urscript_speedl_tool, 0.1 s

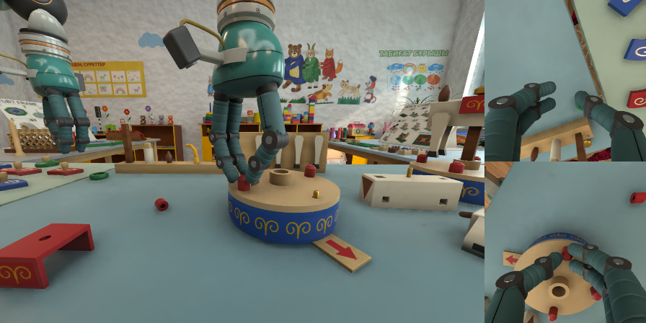R 4 53 205, 0 100 0, -68 0 73, 6, tips 0 -12 146, 12 11 147, -12 12 147. L -337 35 331, 0 100 1, -89 0 46, 23, tips 0 20 146, 12 -19 146, -12 -19 147. Base. Head 6 12. Camera 128, 0 21 98, 100 0 0

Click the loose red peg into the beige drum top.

speedl(in_tool([0.000, 0.000, 0.000, 0.00, 0.00, 0.00]), a=5) # right
rq_move(255) # right
set_thumb([0.000, 0.038, -0.015]) # right
set_index([0.000, -0.030, -0.009]) # right
set_middle([0.000, -0.033, -0.010]) # right
speedl(in_tool([0.000, 0.000, 0.000, 0.00, 0.00, 0.00]), a=5) # left
rq_move(209) # left
set_thumb([0.000, 0.000, 0.000]) # left
set_index([0.000, 0.000, 0.000]) # left
set_middle([0.000, 0.000, 0.000]) # left
set_base([0.000, 0.000, 0.00])
set_head([0.00, 0.00])
